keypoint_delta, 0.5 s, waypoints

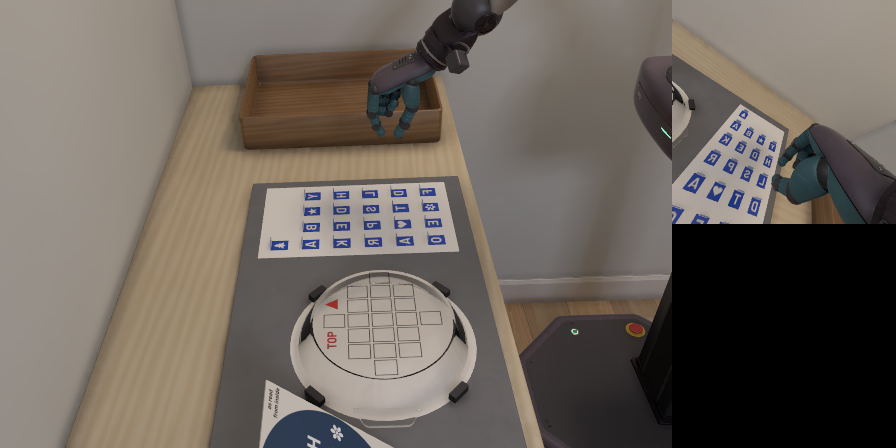R 64 572 945, -7 100 1, -99 -7 10, 5, tips 15 32 124, 16 61 125, 6 44 74, -10 41 66, -21 39 60. Base. Camera 750, -3 63 77, 100 4 0

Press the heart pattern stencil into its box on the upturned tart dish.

R503523472507500499498500499t500500500i500500500m500500501r500499500l499500500 B500500500
